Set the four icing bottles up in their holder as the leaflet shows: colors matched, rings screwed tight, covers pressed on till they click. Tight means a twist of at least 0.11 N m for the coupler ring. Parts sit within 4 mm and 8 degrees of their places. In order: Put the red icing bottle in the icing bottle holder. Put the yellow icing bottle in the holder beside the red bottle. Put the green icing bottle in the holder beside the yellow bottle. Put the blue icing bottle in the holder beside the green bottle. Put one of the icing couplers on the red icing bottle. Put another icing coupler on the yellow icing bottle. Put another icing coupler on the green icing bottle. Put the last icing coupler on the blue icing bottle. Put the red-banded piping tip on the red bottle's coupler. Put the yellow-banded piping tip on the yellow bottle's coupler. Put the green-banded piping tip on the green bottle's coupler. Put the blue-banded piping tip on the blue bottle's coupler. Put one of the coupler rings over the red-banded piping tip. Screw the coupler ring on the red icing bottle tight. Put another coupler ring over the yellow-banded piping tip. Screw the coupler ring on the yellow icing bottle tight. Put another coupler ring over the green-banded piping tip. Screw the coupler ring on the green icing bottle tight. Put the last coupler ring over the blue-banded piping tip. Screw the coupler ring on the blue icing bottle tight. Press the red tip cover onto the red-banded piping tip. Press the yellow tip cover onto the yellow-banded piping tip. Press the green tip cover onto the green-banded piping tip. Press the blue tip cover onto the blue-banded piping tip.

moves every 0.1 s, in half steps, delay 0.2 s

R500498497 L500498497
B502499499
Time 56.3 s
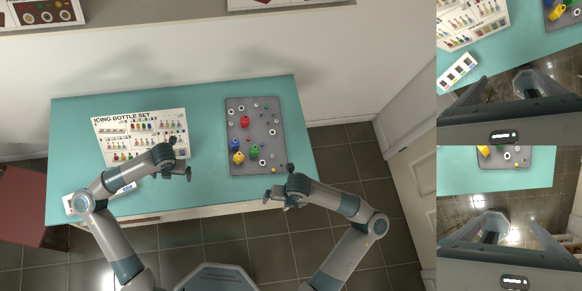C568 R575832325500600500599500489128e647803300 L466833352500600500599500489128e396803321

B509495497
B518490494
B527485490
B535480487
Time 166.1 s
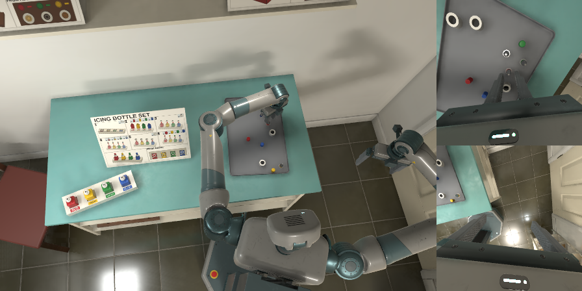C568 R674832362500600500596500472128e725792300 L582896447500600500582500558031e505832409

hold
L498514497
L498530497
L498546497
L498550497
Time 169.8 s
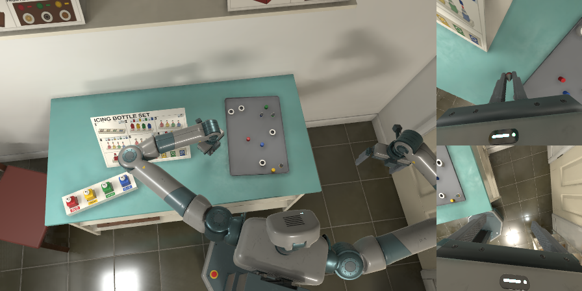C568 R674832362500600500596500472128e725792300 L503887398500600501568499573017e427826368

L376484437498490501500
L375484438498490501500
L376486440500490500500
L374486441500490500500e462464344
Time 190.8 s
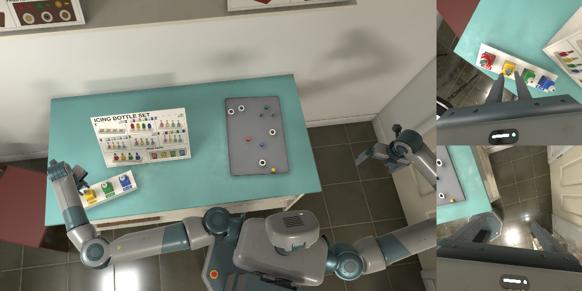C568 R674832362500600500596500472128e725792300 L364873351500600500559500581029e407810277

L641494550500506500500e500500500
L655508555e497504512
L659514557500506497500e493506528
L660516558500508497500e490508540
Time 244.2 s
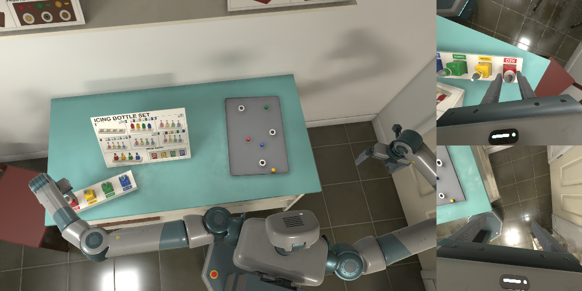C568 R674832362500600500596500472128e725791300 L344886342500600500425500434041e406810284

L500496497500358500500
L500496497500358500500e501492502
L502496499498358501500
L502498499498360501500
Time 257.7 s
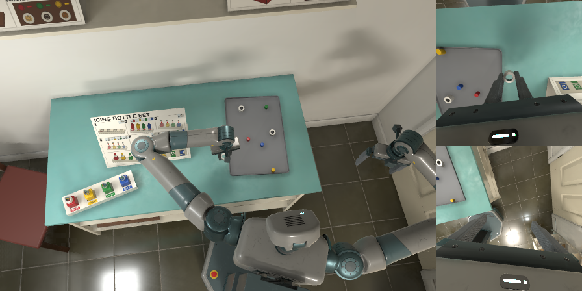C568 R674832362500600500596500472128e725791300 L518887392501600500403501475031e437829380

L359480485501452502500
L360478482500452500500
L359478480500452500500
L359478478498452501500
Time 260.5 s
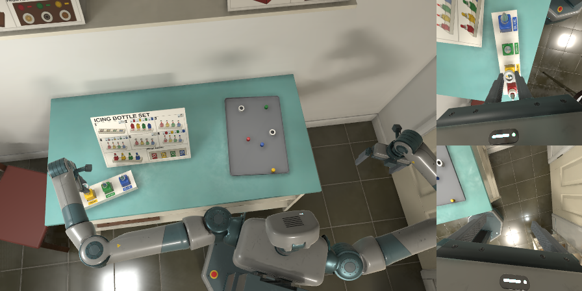C568 R673832362500600500596500472128e725792300 L366871352501600500543500410031e407805278

hold
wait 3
L503498498
L506496498
hold
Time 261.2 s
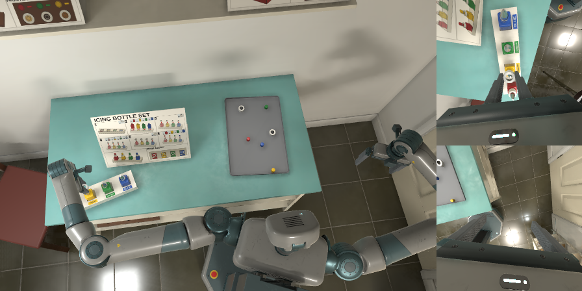C568 R674832362500600500596500472128e725792300 L365872352500600500543500410031e407806278

hold
hold
hold
L494508492
L486518488
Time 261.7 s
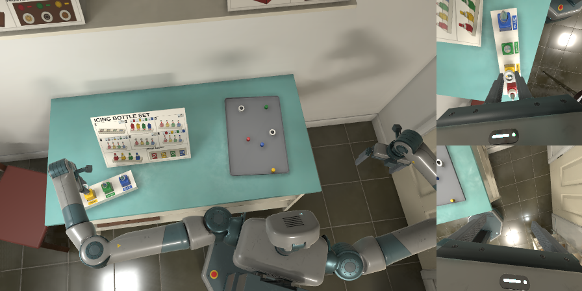C568 R674832362500600500596500472128e725792300 L366872352500600500543500410031e407805278

L485530486
L487538490e499518498
L492542493e499520498
L498540497
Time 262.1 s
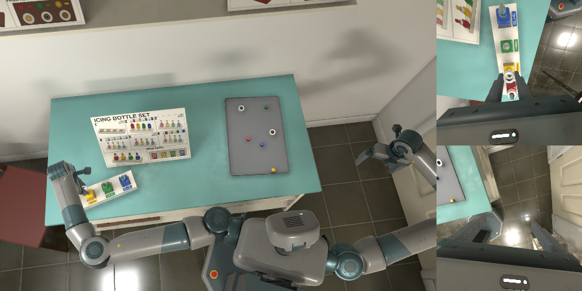C568 R674832362500600500596500472128e725792300 L364875350501600500543500410031e407806278

L500532497
L500526497
L500520497
L500518497
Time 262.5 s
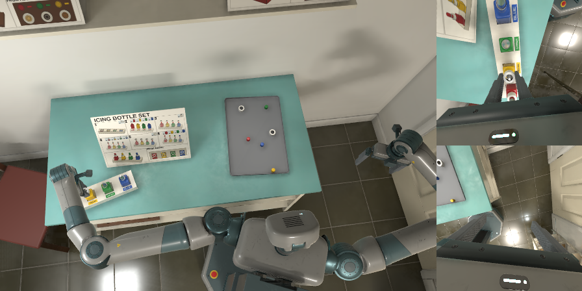C568 R674832362500600500596500472128e725792300 L363882350500600500543500410031e407809278

hold
hold
hold
L502502499500542500500
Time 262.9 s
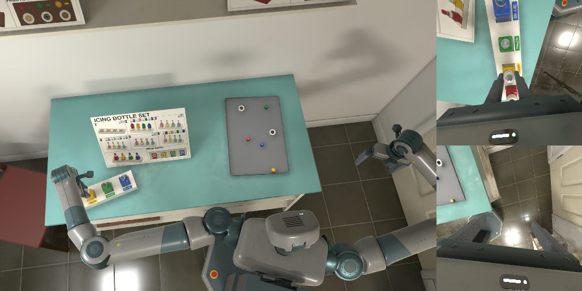C568 R674832362500600500596500472128e725792300 L363885350500600500543500410031e407810278

L502502499500584500500e500510497
L502502499500616500500
L502502499500626500500e500512497
L500502497500630500500
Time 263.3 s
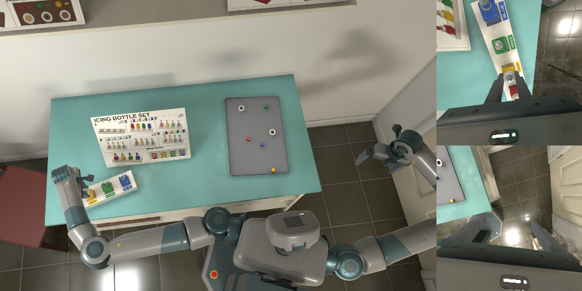C568 R674832362500600500596500472128e725792300 L363885350500600500516500401031e407810278

L500502497500630500500e500510497
L500502497500630500500
L500502497500630500500e499514498
L500502497500630500500
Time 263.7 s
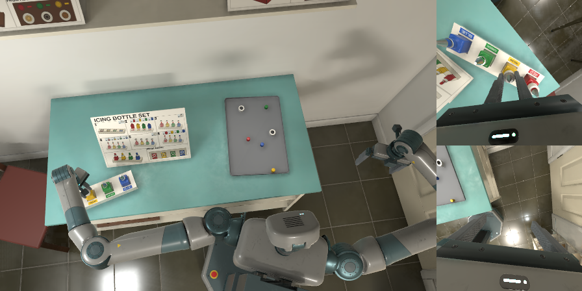C568 R674832362500600500596500472128e725792300 L363885350500600500445500417031e407811278

L502502499500630500500
L502502499500630500500e500508500
L502502499500632500500
L500502497500632500500e500512497
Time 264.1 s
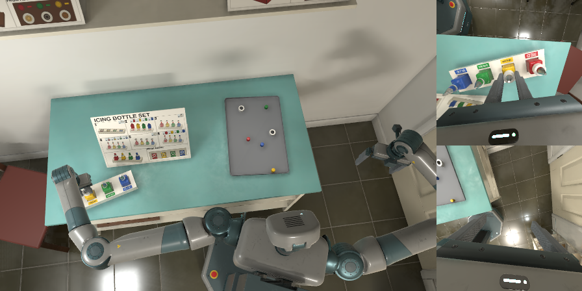C568 R674832362500600500596500472128e725791300 L363885350500600500403500478031e407813277

L500502497499632498500
L500502497499630498500e500510500
L500502497500630500500
L500502497500630500500
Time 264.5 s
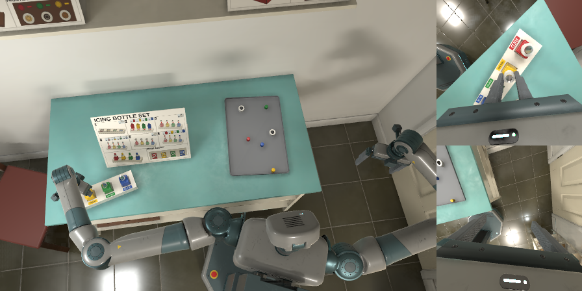C568 R674832362500600500596500472128e725792300 L363885350500600500414500552031e407814277

L500502497500630500500e500504500
L500502497500630500500
L502502499500630500500e498510504
L502502499500630500500
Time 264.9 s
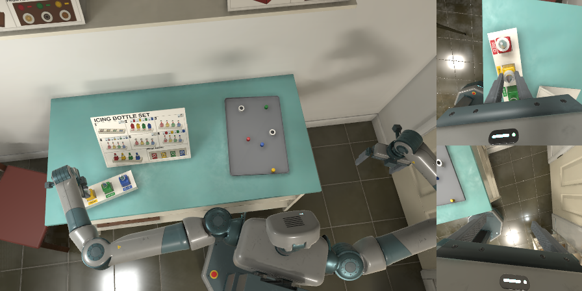C568 R674832362500600500596500472128e725791300 L363885350500600500473500596031e407814277

L502502499500624500500e498506504
L500502497500588500500
L500502497500548500500
hold
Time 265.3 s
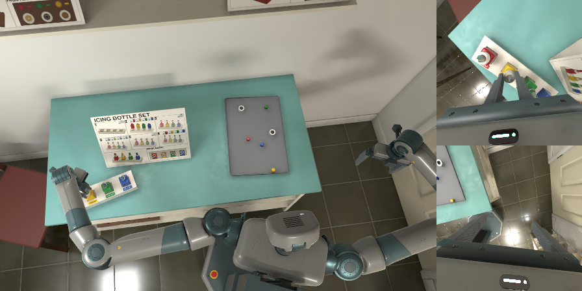C568 R674832362500600500596500472128e725792300 L363885350500600500545500590031e407815277

hold
hold
hold
L502502499500500500510
hold
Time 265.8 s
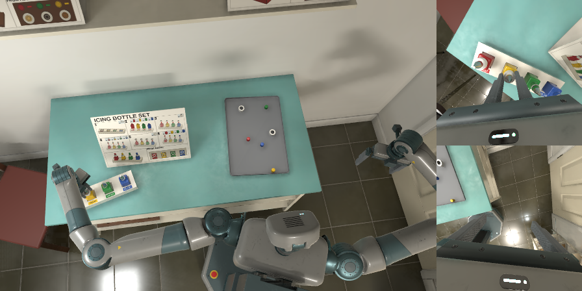C568 R674832362500600500596500472128e725792300 L363885350500600500556500583031e407815277

hold
hold
L502496496500476500500
L502496496500432500500e500498500
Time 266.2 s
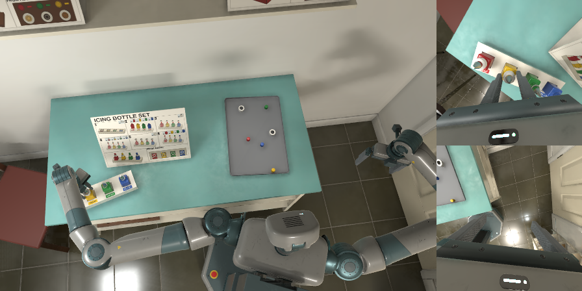C568 R674832362500600500596500472128e725792300 L363886350500600500556500583041e407815277

L500496497500390500500e498502504
L500496497500368500500
L502498499500360500500e500498503
L502498496500358500500
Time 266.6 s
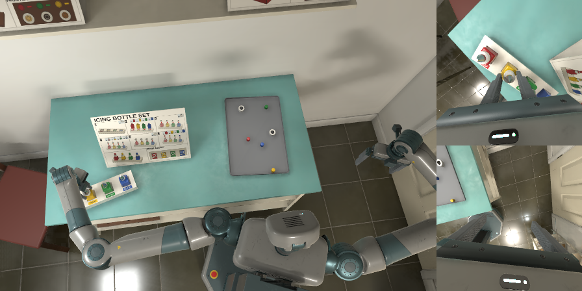C568 R674832362500600500596500472128e725791300 L363886350500600500527500596041e407815277

L502496499500358500500e502496499
L502496499500358500500
L500496497500358500500e500500500
L500498497500358500500
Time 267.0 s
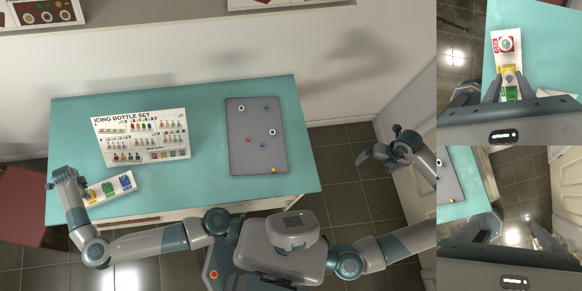C568 R674832362500600500596500472128e725792300 L363886350500600500439500579041e407814277

L500498497501358502500e500500497
L500498497501358502500
L502498499501360502500e500496500
L502496499500360500500
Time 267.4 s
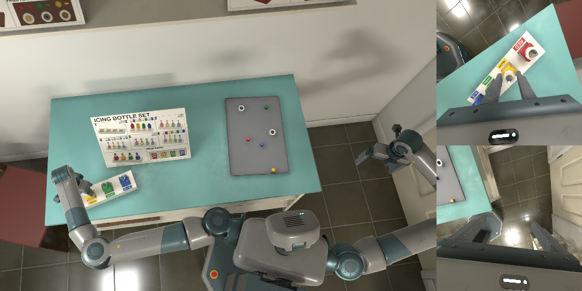C568 R673832362500600500596500472128e725791300 L363886350500600500402500518041e407814277

L502496499500358500500e500496503
L502496499500358500500
L500498497500358500500e502494499
L502498496500358500500
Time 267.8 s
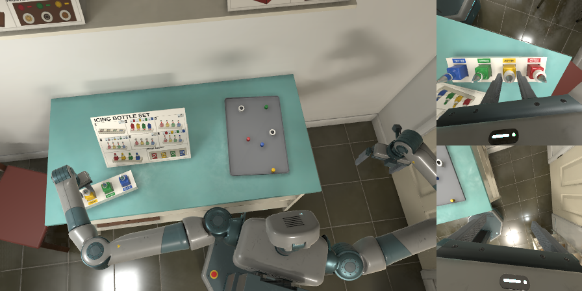C568 R674832362500600500596500472128e725791300 L363886350500600500420500440041e407813277

L500498497500358500500e502494499
L502496499500358500500
L502496499500360500500e502494499
L500498497500360500500
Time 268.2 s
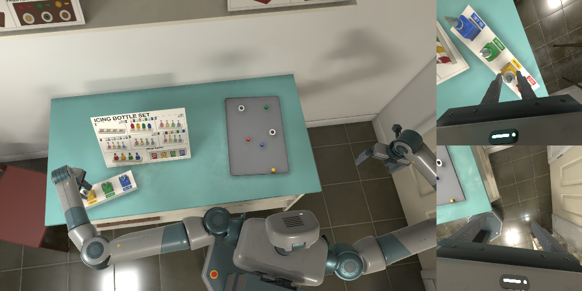C568 R674832362500600500596500472128e725792300 L363886350500600500491500400041e407811277

L500498497500384500500e500498500
L500498497500428500500
L502498499500468500500
L502498499
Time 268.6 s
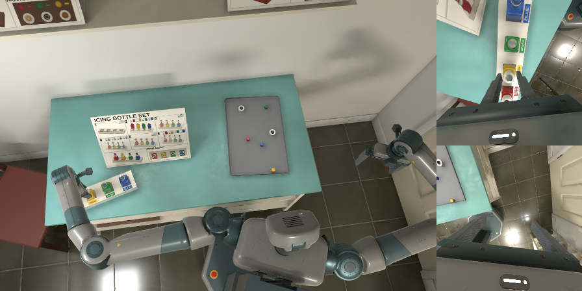C568 R674832362500600500596500472128e725792300 L363886350500600500565500424041e407810278

L502496499500498500485
hold
hold
hold
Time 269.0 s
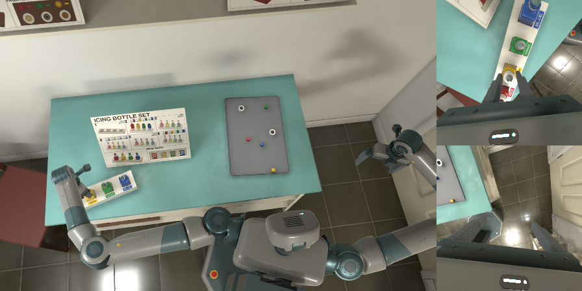C568 R674832362500600500596500472128e725791300 L363886350500600500576500434031e407810278

L502498496500526500493
L502498496500570500504
L500498497501610502500e498506501
L500498497501632502500e499514498
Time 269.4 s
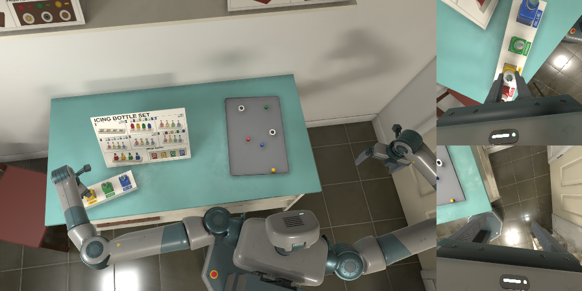C568 R674832362500600500596500472128e725791300 L363886350501600500566500424031e407810278

L500498497501640502500
L500498497500642500500e500508500
L500498497500642500500
L502498499500642500500e500510500
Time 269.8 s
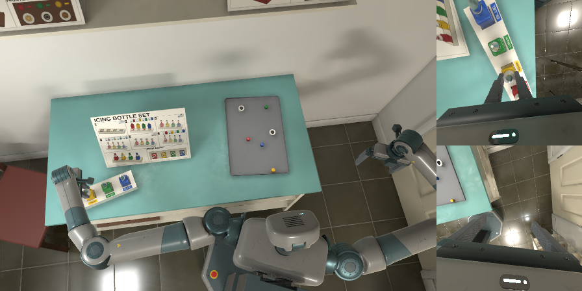C568 R674832362500600500596500472128e725791300 L363886350500600500502500400031e407811277

L502498499501642502500
L502498499501642502500e499514498
L500498497500640500500
L500498497500640500500e500508500
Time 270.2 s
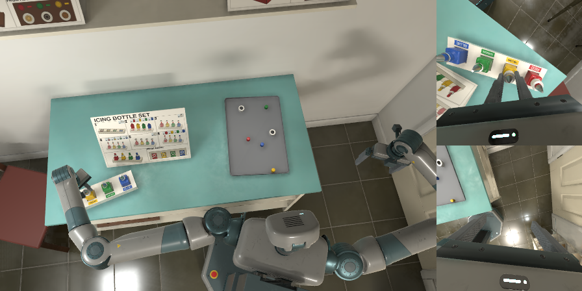C568 R674832362500600500596500472128e725792300 L363886350500600500427500431031e407812277

L500498497500642500500
L500498497500642500500e500506500
L500498497500642500500
L500498497500642500500e498510501
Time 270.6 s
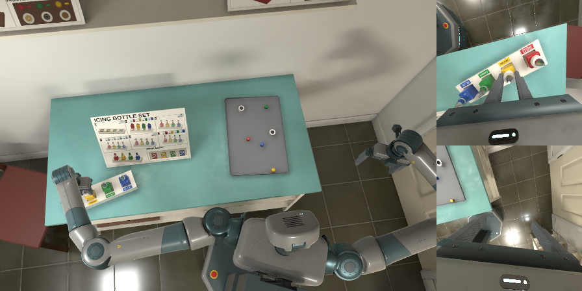C568 R674832362500600500596500472128e725792300 L363886350500600500400500507031e407814277

L502498499500642500500
L502498499500642500500e500508500
L502498499500642500500
L500498497500642500500e498510504
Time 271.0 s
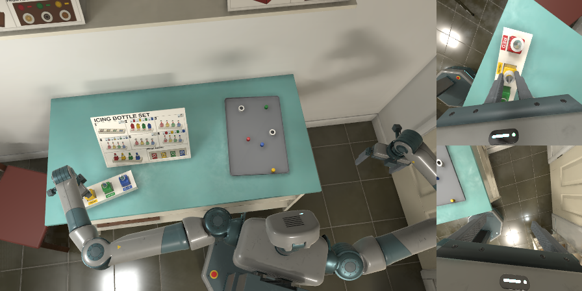C568 R674832362500600500596500472128e725791300 L363886350500600500447500585031e407815277

L500498497500642500500
L500498497500642500500
L502498496500616500500e498504504
L502498496500572500500
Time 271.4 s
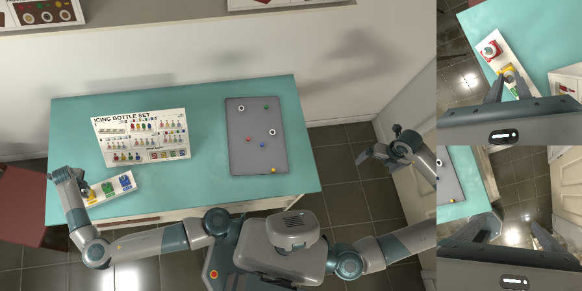C568 R674832362500600500596500472128e725791300 L363886350500600500517500599031e407816277

hold
hold
hold
hold
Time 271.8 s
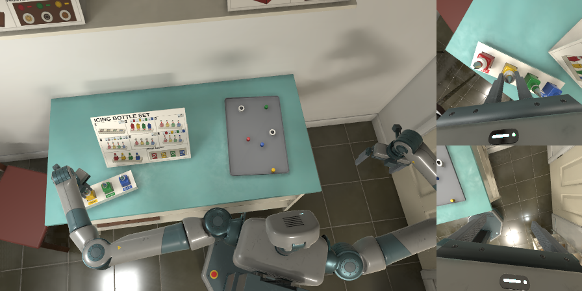C568 R674832362500600500596500472128e725792300 L363886350500600501556499583031e407816277

L500498497498500501510
hold
hold
hold
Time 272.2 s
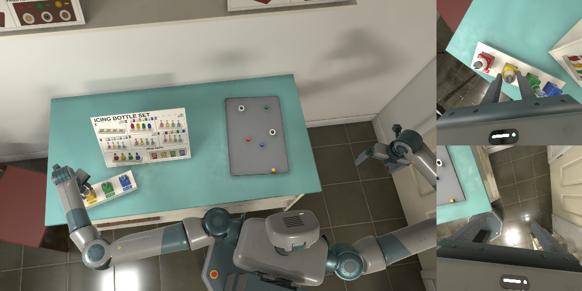C568 R674832362500600500596500472128e725792300 L363886350500600500556500583041e407816277

L502496499500492500500
L502496499500454500500
L502496499502410499500e500500500
L502498499502376499500
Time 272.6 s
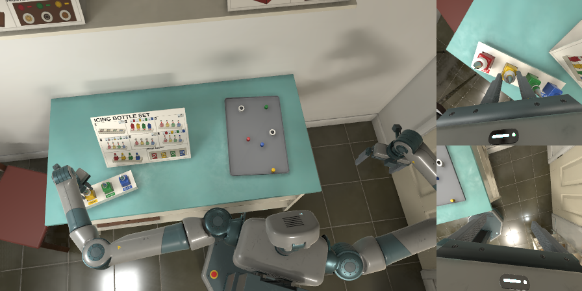C568 R674832362500600500596500472128e725792300 L363886350500600500554500584041e407816277

L500498497500362500500e500500503
L502498496500360500500
L502498499500358500500e500500500
L502496499501358502500
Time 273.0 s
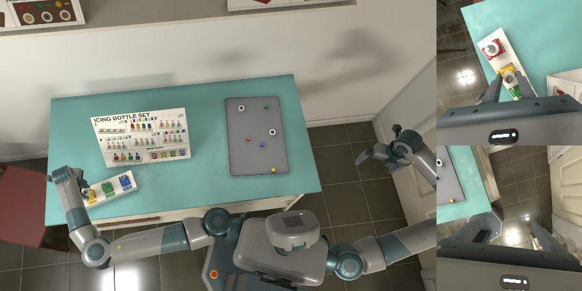C568 R674832362500600500596500472128e725792300 L363886350500600500487500599041e407815277

L500498497500358500500
L500498497500358500500e502494499
L500498497500358500500
L502496499500360500500e502498499
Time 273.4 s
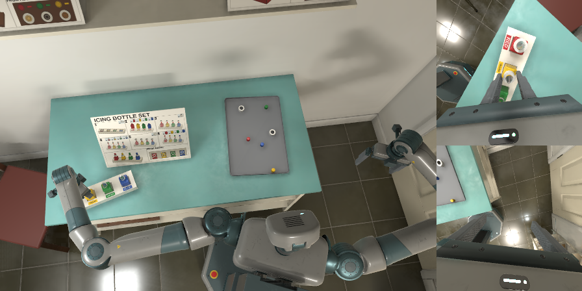C568 R674832362500600500596500472128e725791300 L363886350500600500418500557041e407814277

L502496499500360500500e500500500
L502498499501358502500
L500498497501358502500e500496497
L502498496500358500500
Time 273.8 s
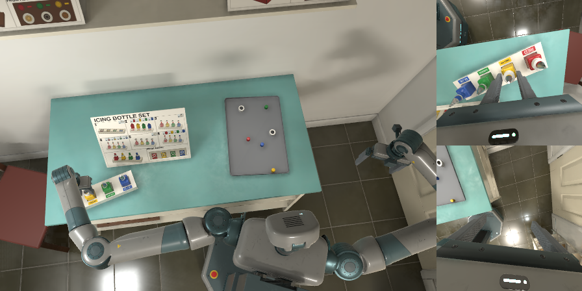C568 R674832362500600500596500472128e725791300 L363886350500600500405500467041e407814277

L502498496500358500500e500494503
L502496499500358500500
L502498499500358500500e500496503
L502496499500360500500
